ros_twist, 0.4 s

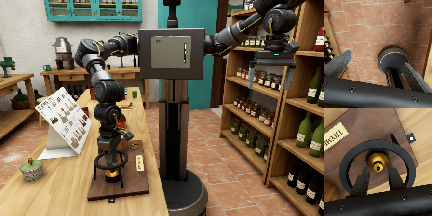R 612 -172 87, 1 0 -100, 100 0 1, 38. L 498 390 387, 0 0 -100, 0 -100 0, 110. Base. Camera 1235 127 542, -93 -15 -33, -16 99 -1

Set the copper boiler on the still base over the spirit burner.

right_twist: {linear: {x: -0.084, y: -0.045, z: 0.141}, angular: {x: 0.00, y: 0.00, z: 0.00}}
right_gripper: {position: 0.038}
left_twist: {linear: {x: 0.000, y: 0.000, z: 0.000}, angular: {x: 0.00, y: 0.00, z: 0.00}}
left_gripper: {position: 0.110}
cmd_vel: {linear: {x: 0.000, y: 0.000}, angular: {z: 0.000}}
